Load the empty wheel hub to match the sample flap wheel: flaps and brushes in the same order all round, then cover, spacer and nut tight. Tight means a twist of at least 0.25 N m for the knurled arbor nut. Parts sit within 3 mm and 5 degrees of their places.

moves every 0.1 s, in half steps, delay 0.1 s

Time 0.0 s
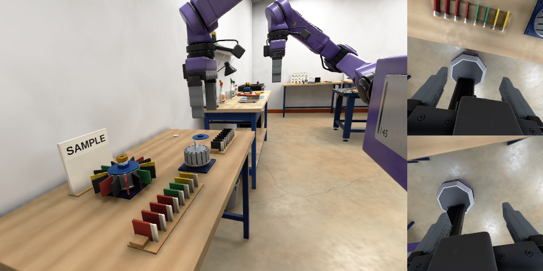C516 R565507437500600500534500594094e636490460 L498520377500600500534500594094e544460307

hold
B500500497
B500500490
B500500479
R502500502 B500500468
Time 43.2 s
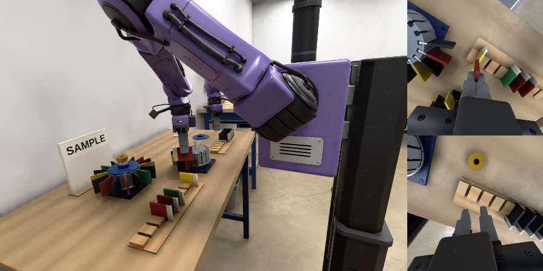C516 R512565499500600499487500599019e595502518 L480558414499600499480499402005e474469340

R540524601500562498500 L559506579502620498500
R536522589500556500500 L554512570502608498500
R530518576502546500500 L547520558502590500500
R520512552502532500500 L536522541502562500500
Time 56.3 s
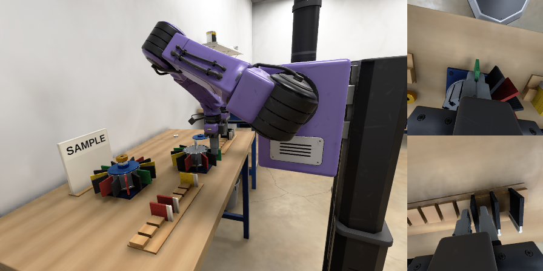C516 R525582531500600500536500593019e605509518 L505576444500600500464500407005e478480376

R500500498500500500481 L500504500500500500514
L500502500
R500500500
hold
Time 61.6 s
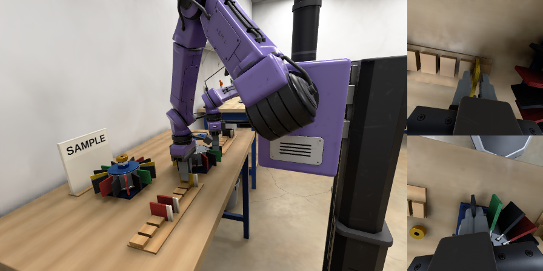C516 R506576452500600500503500400005e563513514 L477583408500600500535500594019e501456372

R502504500500500500514 L500500500502500500481
hold
hold
hold
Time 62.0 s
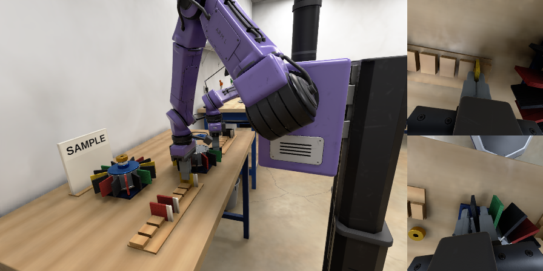C516 R507577452500600500503500400019e563513514 L477583408500600500535500594005e501456372

R500496500 L500498500
R500476500 L500482500
R500454502500502502500 L500462500
R503446512502516502500 L502444498
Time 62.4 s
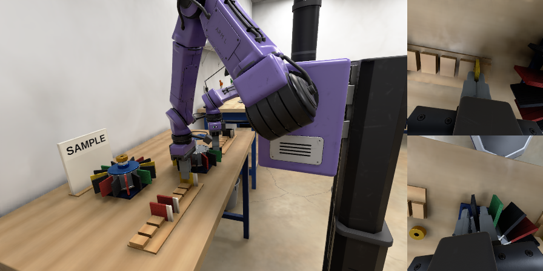C516 R506573452500600500503500400019e563511514 L477580408500600500535500594005e502454370

R508452529500536500500 L504438500500504500500
R515468555500566498500e549478516 L507434509498516500500
R519480581500592498500e570486520 L512434525498532500500
R524492598500612500500 L522436544498554500500
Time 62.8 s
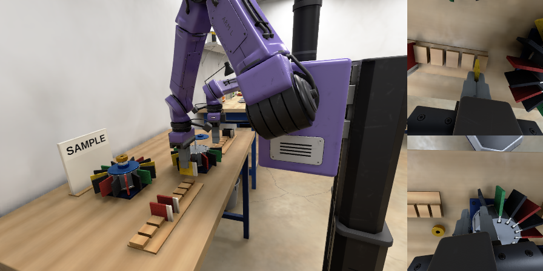C516 R509567460500600500469500405019e571507516 L478568409500600500543500590005e506449363

R527498606500622500500 L529442558500572500500
R527500608500626500500 L534450565500584500500
R527502608500626498500e583502507 L536464569500590498500e468512497
R525506610502626498500e577508504 L538476571500592498500e461520509
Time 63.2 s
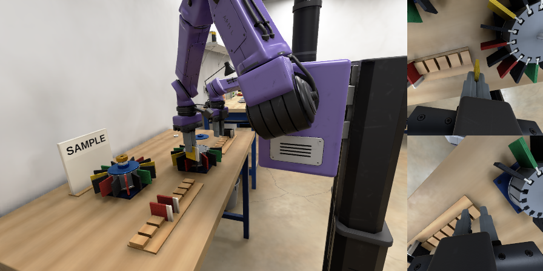C516 R513566479499600499412499453019e587505519 L484559420499600500580500560005e505449360

R525508610502626498500e568508500 L536486573500592498500
R525510610502628500500e562506497 L536492571500592500500
R527508610502628500500e556508495 L538498571500594500500
R527508608500626500500e554514496 L538502571502594500500
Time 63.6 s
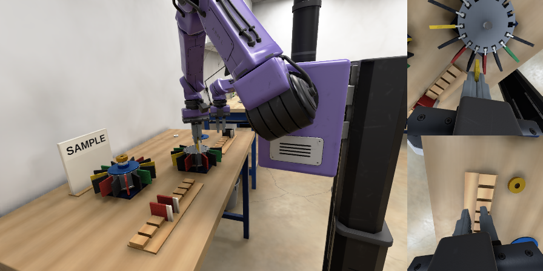C516 R518568499500600500404500529019e600507519 L490557433500600499600500506005e498454365

R527508608500626500500 L538504571502594500500
R527510608500626500500 L538506571502592500500
R527510610502626498500 L538508571500592500500
R525508608500624498500 L538510571500590500500
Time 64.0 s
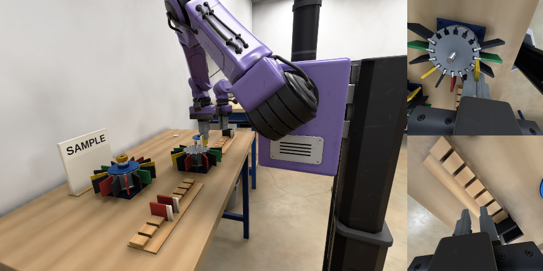C516 R522569516499600500444500583019e606508518 L496558444500600500590500457005e494459371

R525508604500620498500 L536512569502588500500
R522506593502608500500 L531516562502580500500
R518504577502590500500 L526518550502566500500
R514504551502564500500 L519518535500546500500e492540529
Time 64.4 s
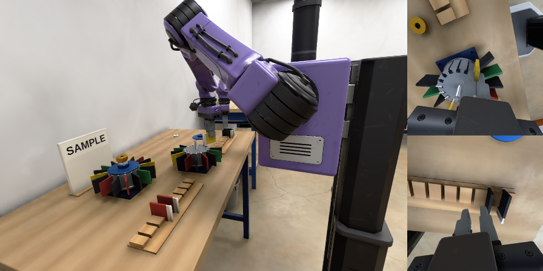C516 R527571535500600500519500598019e609509517 L503561457500600499552500415005e491470382

R509502531500538500500 L512514521502528500500
R503500514502518500500
L502502502
L502500500500502500500
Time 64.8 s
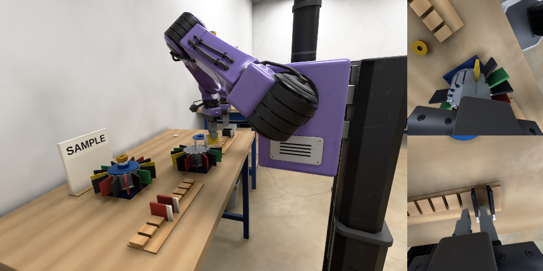C516 R528571540500600500536500593019e609509517 L505563460500600500541500409005e490474384

hold
hold
R500504500 L500504500
R500508498 L500508498
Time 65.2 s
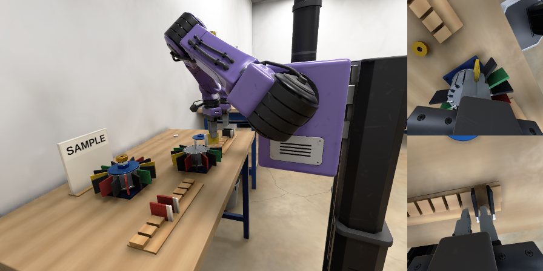C516 R528571539500600500536500593019e609509517 L505563460500600500540500409005e490474384

R500516498 L500512498
R500520498500498500500 L500512498
R500522500 L500514500
R500524500 L500514500
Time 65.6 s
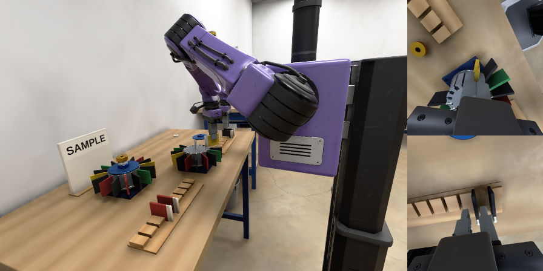C516 R528574539500600500535500593019e608509517 L505565460500600500540500409005e490475385

R500526500 L500514500
R500526500 L500516500
R500524500 L500522498
R500520500 L500528498
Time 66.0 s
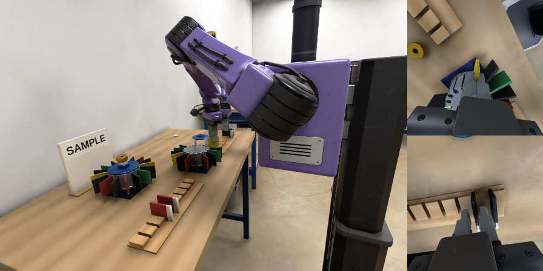C516 R528579539500600500535500594019e608510517 L505568460500600500541500409005e490476386

R500518498 L500532500
R500514498 L500534500
R500510500 L500530500
R500508500 L500526500
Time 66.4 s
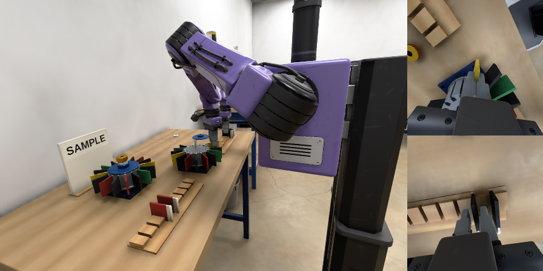C516 R528582539500600500535500594019e607510517 L505574460500600500541500409005e490479388

L500518500
L500512498
L500506498
R500500500500500500481 L500502500500500500514
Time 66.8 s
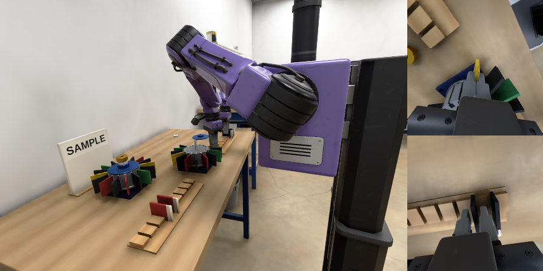C516 R528583539500600500535500594019e607510517 L505577460500600500540500409005e490480388

hold
L500500500
hold
R500498500 L500496500
R500480500 L500478500
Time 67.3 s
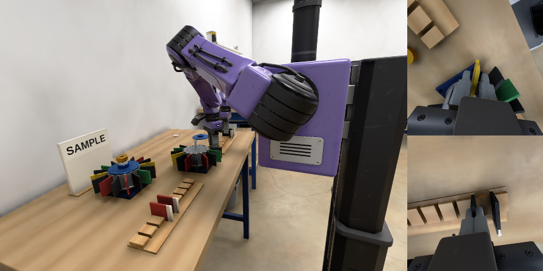C516 R528583539500600500535500594005e607510517 L505577460500600500540500409019e490480389

R500462496500502500500 L498456496500496500500
R495448484500512500500 L492448481500486500500
R489448465500526500500 L483454459500470500500
R477452438500548500500 L468470426500444500500e491446439
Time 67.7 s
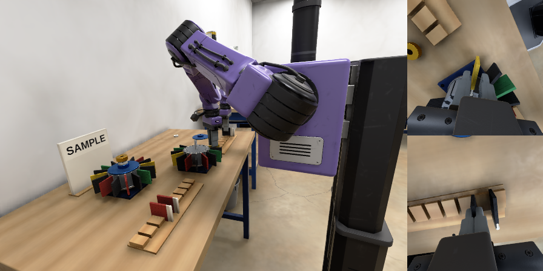C516 R528576538500600500539500592005e608509517 L504570458500600500545500411019e490474384

R465458413500566500500 L452480400500420500500e492436422
R459464395498580500500 L442492376500402500500
R456466385498586500500e464480505 L437498365500396498500
R456468383498590500500e458480505 L436504361498392498500
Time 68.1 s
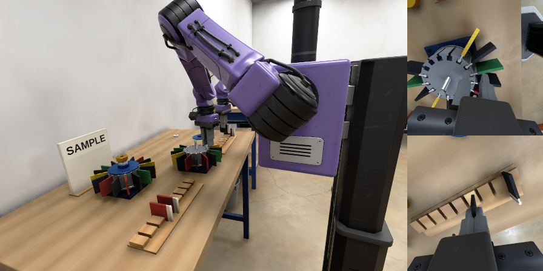C516 R521569523500600501572500569005e604506518 L496567441499600501581501442019e490462369

R456470383498590500500e450474504 L436506361498390498500
R456472383498590500500 L434508361498390500500
R456474383498592500500 L434510361498390500500
R456476383500592500500 L434510361498392500500
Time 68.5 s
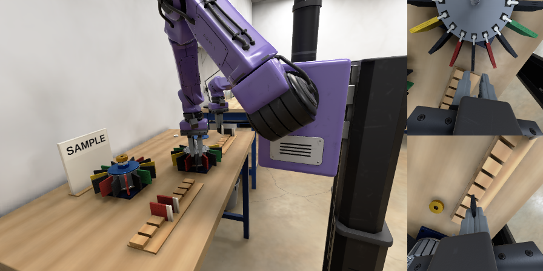C516 R514564502500600500598500521005e594500518 L484568416500600501600500505019e494453355

R456480385500590500500 L436510363498392500500
R459484395500582500500 L441510374498402500500
R464490401498572500500e424412458 L449508388498412500500
R468496410498564500500e427358418 L454508399498420500500
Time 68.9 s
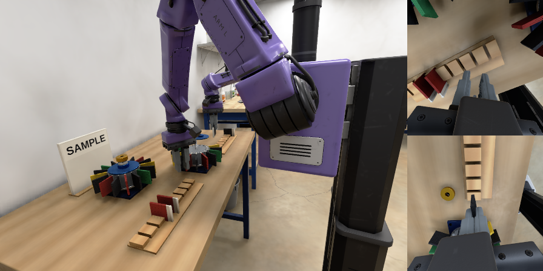C516 R506560482501600501595499469005e580488514 L473570393500600501578499563019e498449346

R469504420498562502500e423324374 L456508405498424500500
R473508438500556502500e432342357 L461508415498434500500
R478512458500542504500e448400386 L471506436498454502500
R486510477500524502500e470450428 L483504463498474502500
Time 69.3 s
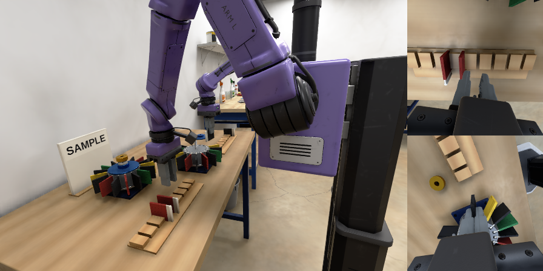C516 R501561468501600500578499437005e567462492 L466571377501600500543499590019e500448342

L493500487498488502500
R498504502
hold
hold
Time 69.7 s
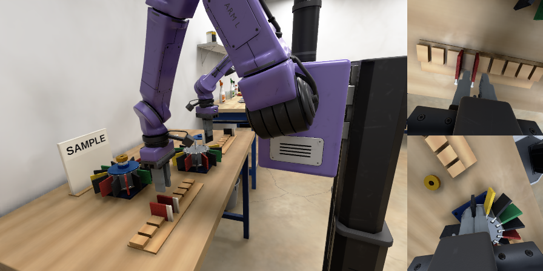C516 R500563467500600500573500432005e565460488 L465571374500600500535500594019e501447342

hold
hold
R502502500 L500504502
R502506500e493492487 L500508502
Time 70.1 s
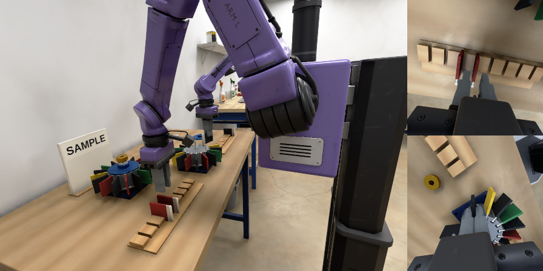C516 R500563467500600500573500432005e565460488 L464571374500600500535500594019e501448342

R502512500500502500500e491490483 L500514502
R500514500e490490481 L500520500500502500500
R500514498e491494485 L500524498
R500512500e491494485 L500526500
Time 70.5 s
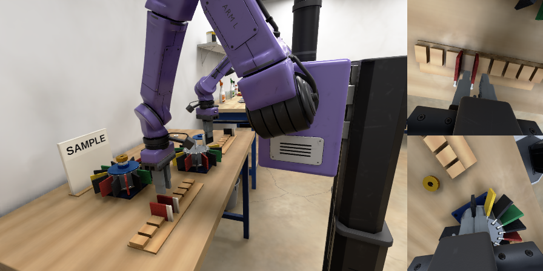C516 R500565466500600500572500431005e563458485 L464574374500600500536500593019e498449344

R500514500e489494485 L500524500
R500516500e487496485 L500524500
R500522500e483498483 L500524500
R500528500e481500484 L500522500
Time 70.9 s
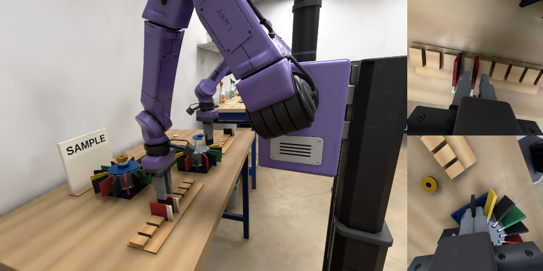C516 R500567466500600500572500431005e561458483 L464578374500600499536501593019e495451347

R500534500e476502478 L500518500
R500534500e474500474 L500514500
R500532500e474500474 L500510500
R500526500e478500480 L500508500
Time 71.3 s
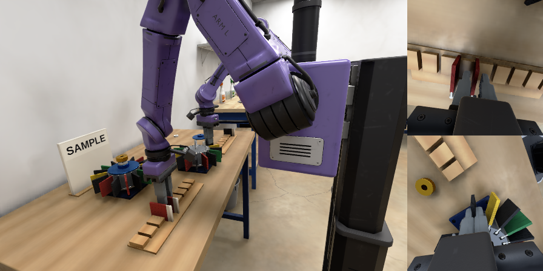C516 R500573467500600500572500431005e556458478 L464582374500600500536501593019e493452349

R500520500e485500483
R500512500e491498485
Re493496485
R502502500500500500514 L500500500502500500481
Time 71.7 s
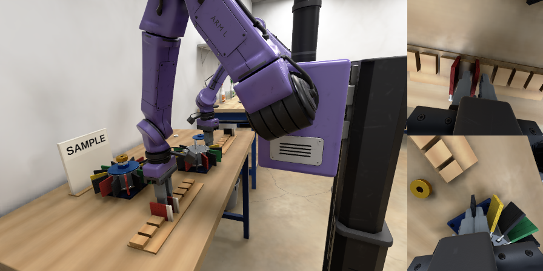C516 R500577466500600500572500431005e554458476 L464583374500600500536501593019e493453349

hold
hold
hold
R498496500 L500498500
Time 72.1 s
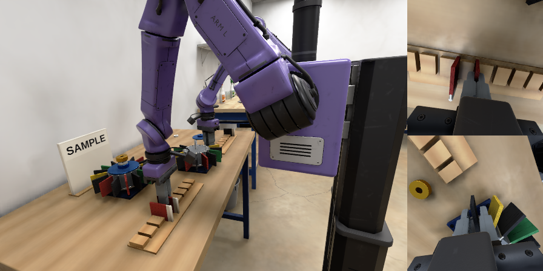C516 R500577466500600500572500431019e554458475 L464583374500600500536500593005e492453348

R500478500e511486485 L500482500
R500458502500498502500e524476480 L504462502
R507450517500488502500e538474495 L517448517500508500500
R515452535500474500500e548484524 L535442537498520500500
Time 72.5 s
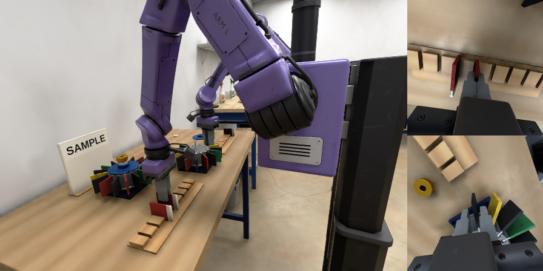C516 R500571467500600500574500432019e557454473 L465577375500600501537499593005e496450346

R528466570500452500500e559500557 L558444571498538500500
R536480599500434500500e574518590 L577444604498554498500
R546494621500420500500e583536607 L587448627500564498500
R549500626500414500500e589548609 L586450639500570498500
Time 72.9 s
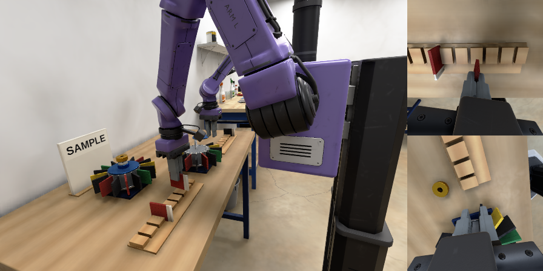C516 R506566482499600499593500463019e570456487 L477568390499600499562501579005e505446347

R551504630502410498500e590558597 L578456646502572498500
R546506625502412500500e585562583 L568462643502570498500
R538506601502430498500e567552559 L548474616502556498500
R528506572502450500500e545538538 L529484586502540498500
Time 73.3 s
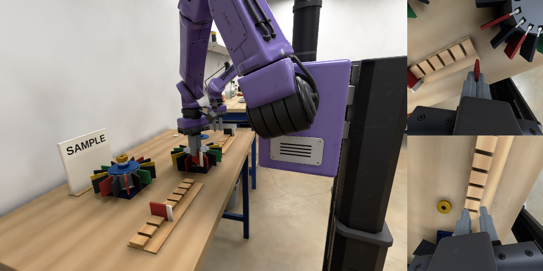C516 R514567502499600499600501509019e582464499 L488561412499600499586501550005e505447353

R518504551502466500500e530528524 L517492563502528498500
R515502541502470500500e526524520 L512494553502524498500
R515502541502470500500e524526518 L512496551502524500500
R518504549502466500500e528528520 L513496559502528500500
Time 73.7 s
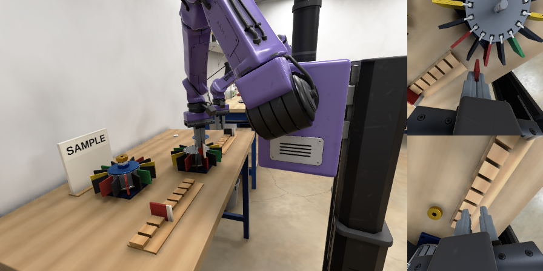C516 R518568512499600500594501534019e591472506 L492559425500600500595500532005e502451362

R528508576502450500500e540544527 L516496591500542500500
R539508603500432500500e551562532 L517496627500556500500
R546512623500418498500e555574534 L511500654500566500500
R548512624500414498500e548574528 L503506660502568500500
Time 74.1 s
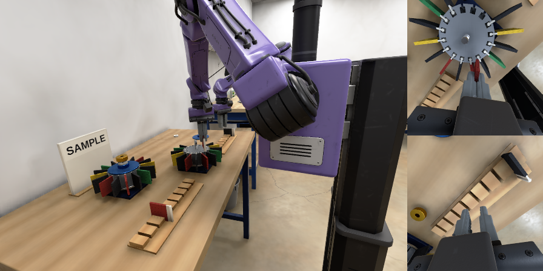C516 R523569528499600499575501567019e599481511 L495558445500600499600500502005e498459374

R543512613502422498500 L496512647502562500500
R536508591502434500500 L490516623504552502500e479600580
R523504562502456500500 L489518585504536502500e481584556
R513502537502472500500 L490518551504522502500e481562532
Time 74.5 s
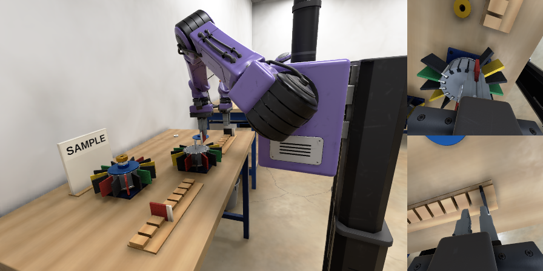C516 R530571546500600499541501591019e604491514 L494561468500600499595499468005e495476389

R505500518 L494514523
hold
hold
hold
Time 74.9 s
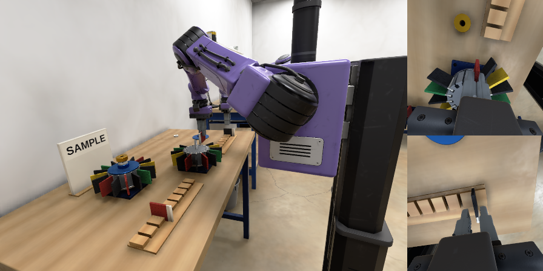C516 R531571548500600500536500593019e604492515 L493563471500600500593500464005e494480391

hold
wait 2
R500502500 L498504500
R500508500 L498506500
R500514500 L500512500
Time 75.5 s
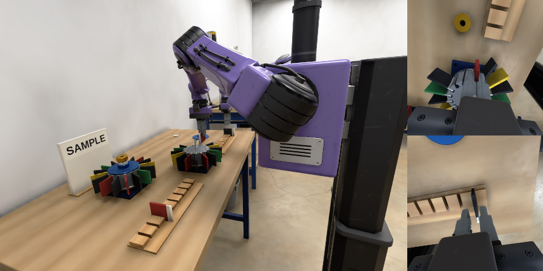C516 R531572548500600500536500593019e604492515 L493563471500600500593500464005e494480391

R500518500 L500512500e490514503
R500522498 L500514500e486518501
R500526498 L500514500e486518501
R500526498 L500514500e490514503
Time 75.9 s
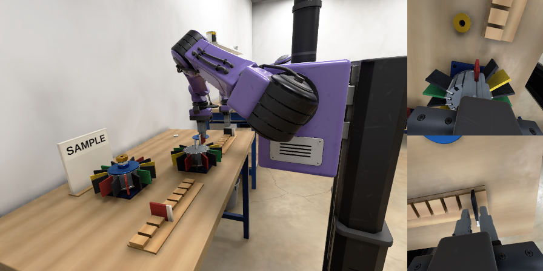C516 R531575548500600500536500593019e603493515 L493566471500600500593500464005e492483392

R500526500 L500516500
R500524500 L500520500
R500522500 L500528500
R500518500 L500534500
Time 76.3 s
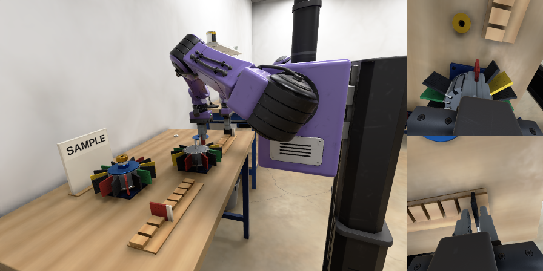C516 R531580548500600500536500593019e602493516 L493569471500600500593500464005e491485392

R500514500 L500534500
R500510500 L500530498
R500506500 L500526498e490520503
R500504500 L500518500e488520501
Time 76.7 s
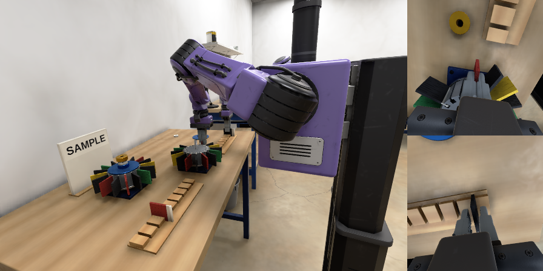C516 R531582548500600500536500593019e601494516 L493575471500600500593500464005e490488393

L500512500e488518499
L500506500500500500500e494510500
R500500500500500500481 L500502500500500500514
hold
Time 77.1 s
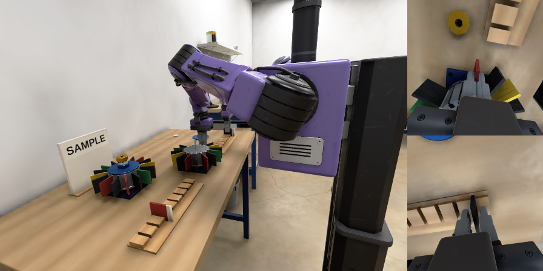C516 R531583548500600500536500593019e601494516 L493577471500600500593500464018e489490393

hold
hold
L500500498
hold
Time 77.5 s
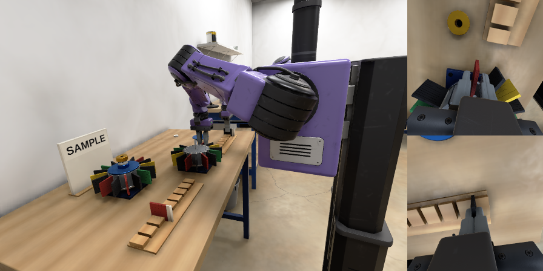C516 R531583548500600500536500593005e601494516 L493577471500600500593500464019e489490393

R500496498 L500496500
R500480498 L500472500
R500460496 L500444496
R493448485500506500500e510488495 L494420480500492500500
R481448465500514500500 L488414457500482500500
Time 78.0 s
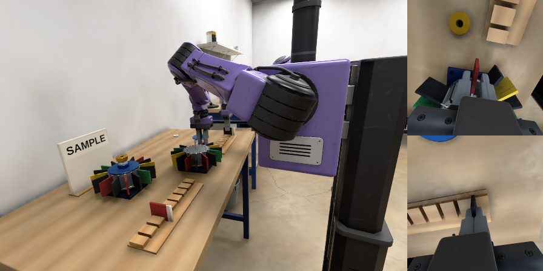C516 R531579548500600500536500593005e603492515 L493571471500600500594500465019e489485391

R463454437500526500500 L477420422500466500500
R447458414500538500500 L467434390500454498500e474414402
R437462397500546500500 L459456365498444498500e472418386
R432464387500550500500 L456478353498438498500e478430381
